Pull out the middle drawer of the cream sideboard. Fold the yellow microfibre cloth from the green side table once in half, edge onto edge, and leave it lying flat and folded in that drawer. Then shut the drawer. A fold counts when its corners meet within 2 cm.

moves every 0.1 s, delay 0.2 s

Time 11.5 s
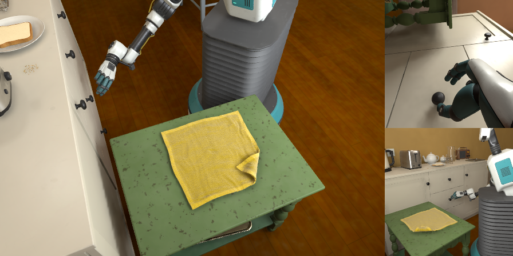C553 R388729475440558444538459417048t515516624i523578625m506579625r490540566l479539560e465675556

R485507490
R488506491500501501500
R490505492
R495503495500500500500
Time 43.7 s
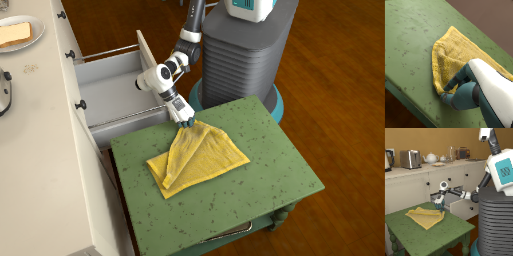C553 R496709414514599509562499422000t515537625i516555626m506544569r490541561l478541555e494687496

R510471489495491495500
R514463485493488494500
R518461481492488493500
R522464479491488492500
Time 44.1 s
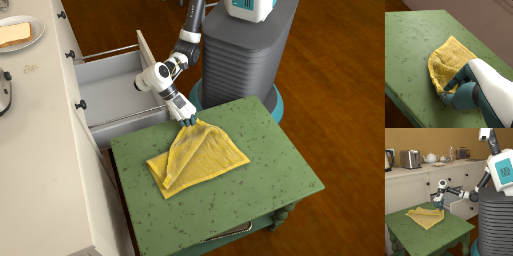C553 R499700410519598505570491429000t515537625i516555626m506544569r490541561l478541555e493685490

R526469477492489492500
R529473475492491491500
R532478473493492491500
R534484472493494492500
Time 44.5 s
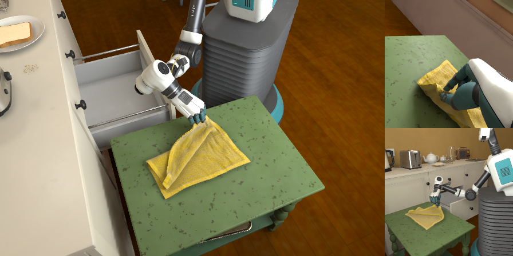C553 R509688401529596498578475442000t516537625i516555626m506544569r490541561l478541555e496679480

R536492471495495493500
R537500472496496493500
R536508473498496494500
R534514475499497496500
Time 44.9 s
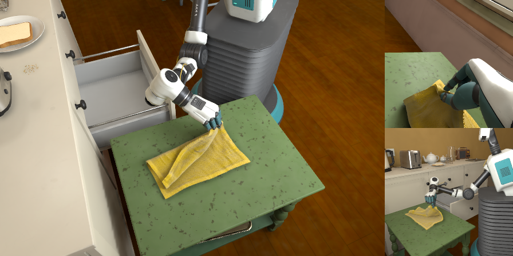C553 R523684389539592495579464450000t516538625i516555626m506544569r490541561l478541555e502674472

R529517479500498498500
R523519484500499500500
R518520487500498501500
R515521489501498501500
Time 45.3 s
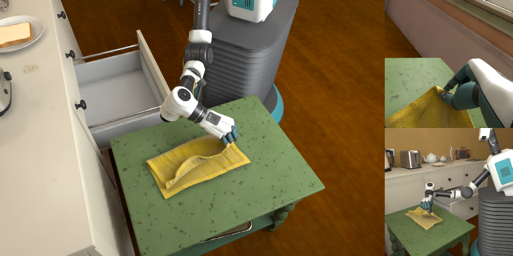C553 R534691381543590496579461453000t516538625i516555626m506544569r490541561l478541555e507669466

R512522490501497502500
R509523492501497503500
R507522494501498504500
R505519497501498504500
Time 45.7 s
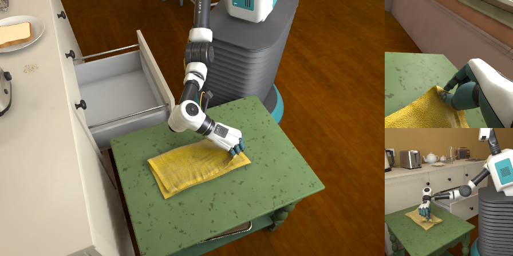C553 R539700377541591499582463456000t516538625i516555626m506544569r490541561l478541555e506664462

R503511499
hold
hold
hold
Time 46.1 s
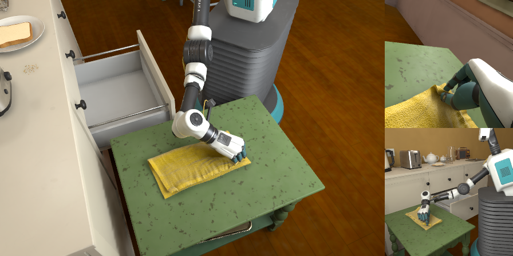C553 R540706376538593501584466457000t516538625i516555626m506544569r490541561l478541555e505661460

hold
R501498500
R502498498
Rt499502499i500497499m500500501r500500501l501499501
Rt499492500i499509500m500500504r500499503l500500502
Rt499485499i499516499m500500505r500499505l500500502
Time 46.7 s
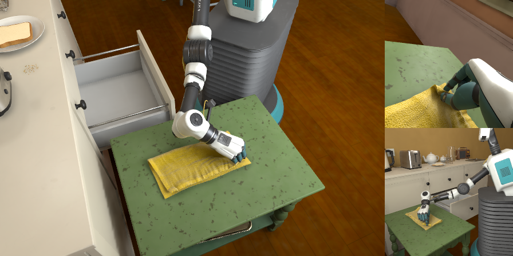C553 R540706375538593501584466457000t516538625i516555626m506544569r490541561l478540555e505660459

Rt499484500i499517499m500500502l500500502
Rt500486499i500511499m500500502
Rt500490500i500504500
Rt500493499l500499501
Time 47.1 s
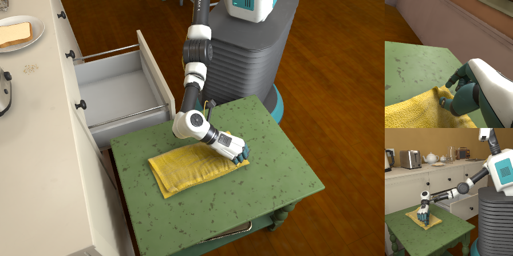C553 R540706375538593501584466457018t515524624i515571626m506544573r490540566l478540558e505660459

hold
hold
Rt500498501l501500501
hold
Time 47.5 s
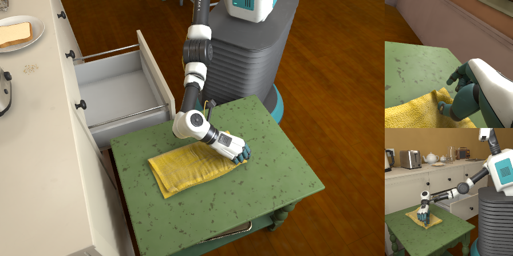C553 R540706375538593501584466457025t515519624i515573626m506544574r490540566l479539560e505660459

Rt500499502
hold
R500494501501500499500t500500501
R499486501501499498500t499500500
R497479502499496499500
R496474504496492502500t500501500
R495476506493486506500t500495500i500507500
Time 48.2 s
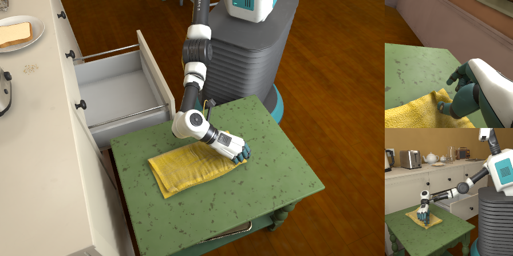C553 R540703375539592502584466457024t515519625i515573626m506544574r490540566l479539560e504659458

R495483508490482509500
R495489509488479510500i500505500
R495493510488477510500
R495494510488476511500
